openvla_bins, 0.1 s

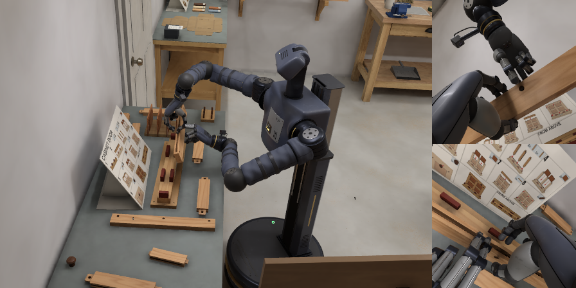R -171 -81 1967, 30 80 52, -95 26 16, 42, tips 15 18 124, 24 75 125, 6 75 125, -10 40 66, -22 39 59. L -156 -35 1945, -95 23 19, 30 79 53, 42, tips 17 -17 124, 24 -75 125, 7 -75 125, -10 -43 56, -22 -42 51. Base. Camera 1268, 5 -82 -56

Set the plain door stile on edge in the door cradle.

129 130 129 128 128 128 111 128 128 128 128 128 128 128 128 128 128 128 128 128 128 128 128 128 128 128 128 128 73 128 128 128 128 128 128 128 128 128 128 128 128 128 128 128 128 128 128
